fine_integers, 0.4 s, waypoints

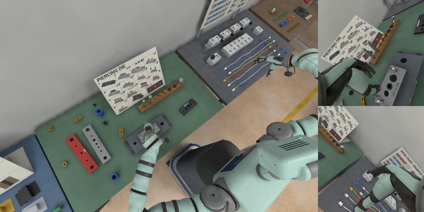R 375 -443 1184, 0 0 -100, 100 0 0, 81, tips 13 -10 103, 20 89 104, 5 90 105. L 490 250 983, 1 1 -100, -94 34 0, 28, tips 12 -19 104, 20 -60 106, 5 -60 106. Base. Camera 354 363 1844, 24 -27 -93, -59 -80 8
37464,-44285,118361,-22193,-22194,-43,8060,1265,-1034,10330,1990,8888,10432,531,8960,10529,49045,25024,98299,-18018,25598,77,2774,1247,-1937,10427,2049,-5965,10561,516,-5976,10559,0,0,0

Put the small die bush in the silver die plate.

37702,-43963,118361,-22197,-22196,-15,8060,1258,-1031,10331,1997,8894,10430,537,8961,10529,49164,25184,98099,-18034,25621,52,2816,1250,-1953,10427,2047,-5971,10559,513,-5963,10556,2831,6076,32
